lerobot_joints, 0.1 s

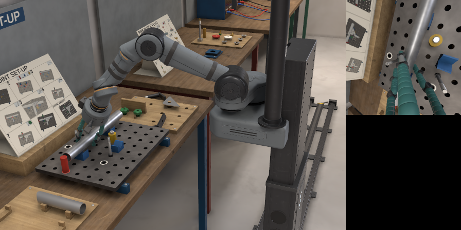R joints -83 69 56 85 -62 23 91, 646 211 86, 50 -17 -85, -50 -86 -12, 56. Torso joints 860. Base. Camera -300 1414 917, 38 -81 -45, -91 -41 -4
{"j1.pos": -83.0, "j2.pos": 69.1, "j3.pos": 56.1, "j4.pos": 85.2, "j5.pos": -62.1, "j6.pos": 22.7, "j7.pos": 91.3, "grip.pos": 44, "t1.pos": 860.2, "forward.pos": 0.0, "left.pos": 0.0, "turn_left.pos": 0.0}

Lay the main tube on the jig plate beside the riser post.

{"j1.pos": -84.7, "j2.pos": 70.3, "j3.pos": 57.9, "j4.pos": 83.5, "j5.pos": -64.2, "j6.pos": 23.5, "j7.pos": 92.8, "grip.pos": 35, "t1.pos": 860.5, "forward.pos": 0.0, "left.pos": -0.1, "turn_left.pos": 0.0}
